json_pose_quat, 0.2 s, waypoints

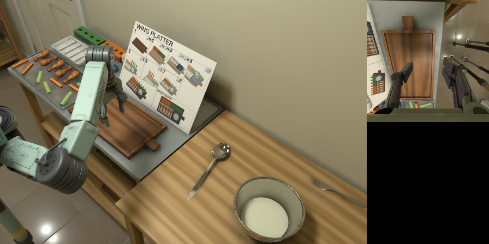R 551 -140 161, 0 0 -100, -100 0 0, 69. Base. Camera 86 -882 1035, 51 45 -74, 67 -75 0
{"arm": {"position": [0.551, -0.140, 0.161], "rotation": [0.002, -0.708, 0.707, 0.001], "gripper": 0.069}, "base": [0.000, 0.000, 0.000]}

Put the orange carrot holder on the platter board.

{"base": [0.006, 0.040, 0.000]}
